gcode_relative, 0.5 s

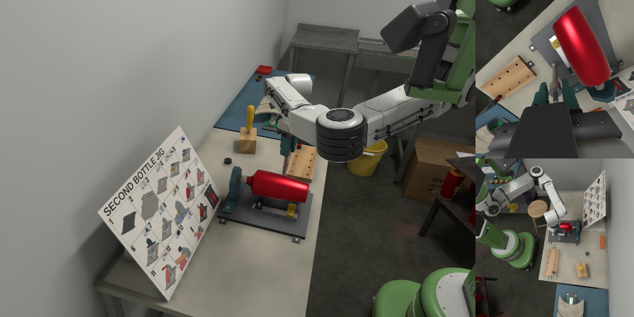R 708 -26 186, 0 0 -100, 41 91 0, 29. Base. Camera 616 934 797, 22 -79 -57, -96 -29 4

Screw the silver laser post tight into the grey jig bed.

G91 G1 X0.2 Y-0.2 Z0.3 A-0.1 B0.2 C58.9 S29.0
